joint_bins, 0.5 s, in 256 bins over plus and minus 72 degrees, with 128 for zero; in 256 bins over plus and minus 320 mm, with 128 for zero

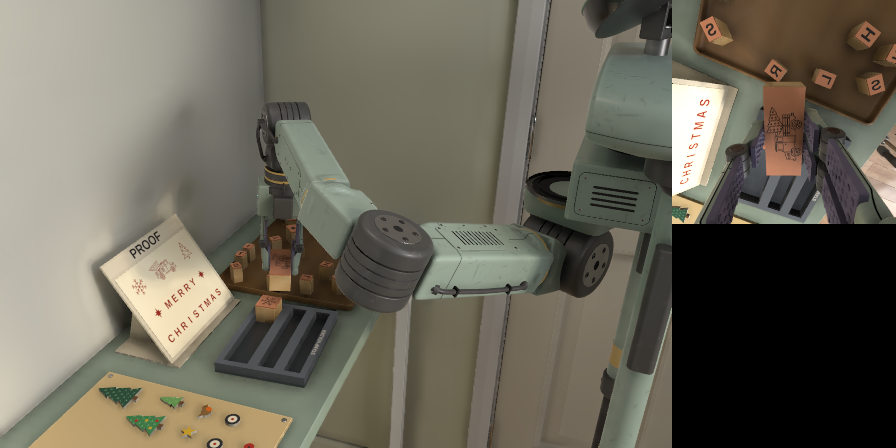R joints -65 103 75 110 76 98 13, 678 68 99, 6 2 -100, -87 -48 -7, 35. Torso joints 585. Base. Camera 170 936 633, 38 -82 -42, -91 -42 0

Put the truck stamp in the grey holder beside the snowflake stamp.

107 125 128 127 132 124 180 3 128 128 128 128
